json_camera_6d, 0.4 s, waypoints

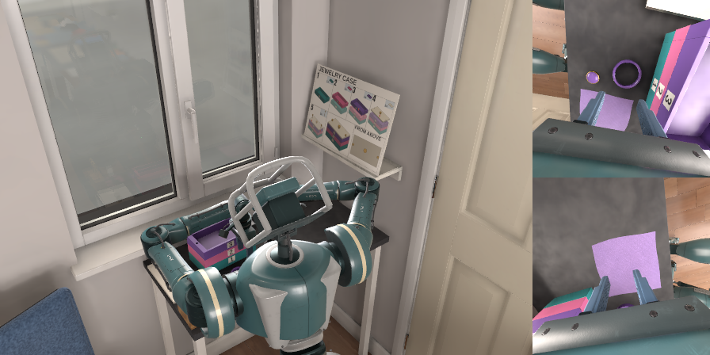R 57 234 1801, 6 84 54, 53 43 -73, 41. L -75 263 1738, 6 84 54, -53 -44 73, 56. Base. Camera 1240, -2 -85 -52
{"right": {"position": [0.057, 0.234, 1.801], "rotation": [0.848, -0.325, 0.419, 0.527, 0.430, -0.733], "gripper": 0.041}, "left": {"position": [-0.075, 0.263, 1.738], "rotation": [-0.849, 0.329, -0.414, -0.525, -0.437, 0.730], "gripper": 0.056}, "base": [0.000, 0.000, 0.000]}

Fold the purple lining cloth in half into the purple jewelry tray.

{"right": {"position": [0.095, 0.254, 1.819], "rotation": [0.852, -0.291, 0.435, 0.523, 0.428, -0.737], "gripper": 0.041}, "left": {"position": [-0.024, 0.290, 1.763], "rotation": [-0.854, 0.288, -0.434, -0.520, -0.438, 0.733], "gripper": 0.048}, "base": [0.000, 0.000, 0.000]}
